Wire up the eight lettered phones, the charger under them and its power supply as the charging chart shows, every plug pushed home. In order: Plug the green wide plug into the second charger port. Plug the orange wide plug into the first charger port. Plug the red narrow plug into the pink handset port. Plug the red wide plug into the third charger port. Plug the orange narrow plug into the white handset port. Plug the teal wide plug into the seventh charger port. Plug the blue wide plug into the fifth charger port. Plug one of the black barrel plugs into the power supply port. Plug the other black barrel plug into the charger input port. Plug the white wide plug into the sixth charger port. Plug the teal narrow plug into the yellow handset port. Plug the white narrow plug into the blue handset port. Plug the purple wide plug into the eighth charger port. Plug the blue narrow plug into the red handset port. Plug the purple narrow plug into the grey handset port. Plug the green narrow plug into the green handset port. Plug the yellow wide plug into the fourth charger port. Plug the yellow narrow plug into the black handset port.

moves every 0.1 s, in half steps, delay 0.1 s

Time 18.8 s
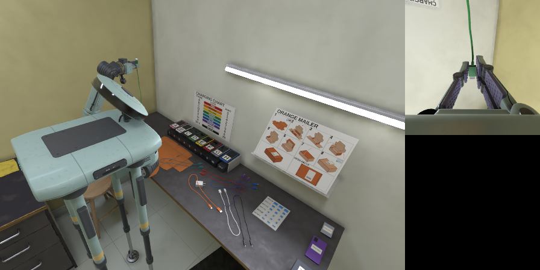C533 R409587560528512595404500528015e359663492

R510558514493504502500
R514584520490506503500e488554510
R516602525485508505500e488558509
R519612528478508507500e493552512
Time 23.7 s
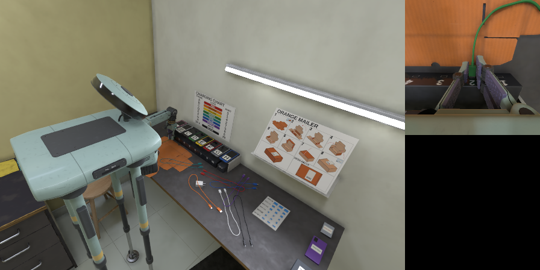C533 R453752621499600499428500570015e405692546

hold
hold
R505500504
R502500501
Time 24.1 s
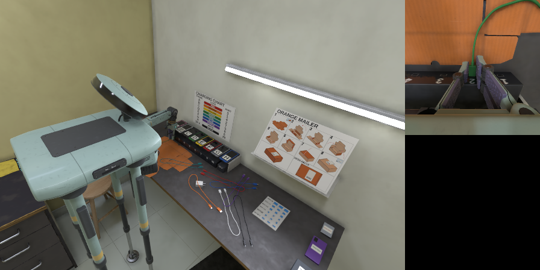C533 R454752621499600499428500570015e405692546

R499498497
R497498497e492494499
R497498497500500500500e496494499
Re498498499
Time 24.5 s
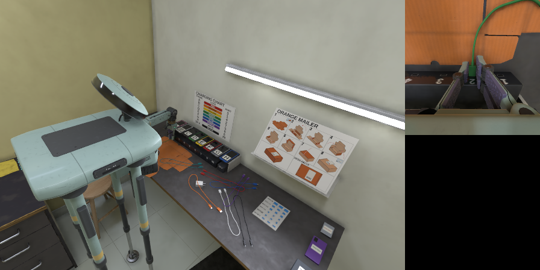C533 R454752621500600501428500570015e404692546

hold
hold
R497498497498500499512
hold
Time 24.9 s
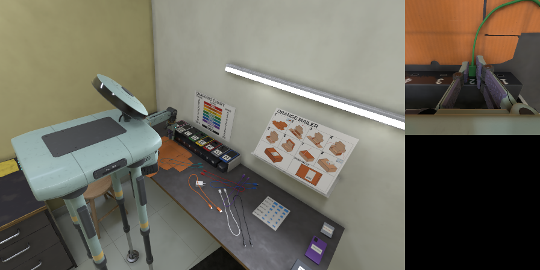C533 R454752621500600501428500569015e403692546

hold
hold
R498500499
R494494493
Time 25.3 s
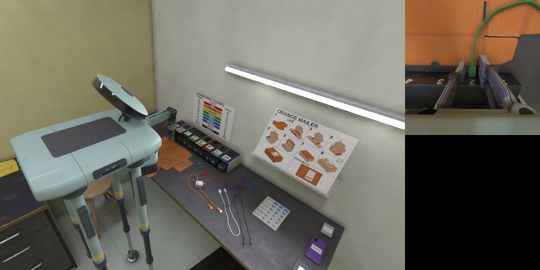C533 R453752621500600500428500569027e403692545

R491484490
R494464493
R499450496
R506460489500502500500e495476496
